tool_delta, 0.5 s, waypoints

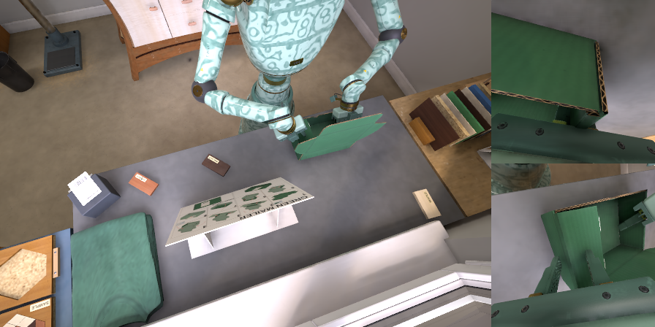R 216 794 436, 50 85 13, 82 -52 22, 41. L 438 852 488, 13 88 -47, 96 0 26, 9. Base. Camera 872, 0 93 37, 100 0 0

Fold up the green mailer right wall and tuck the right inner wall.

R497488532547480494499 L502501507499496498491 B500500500
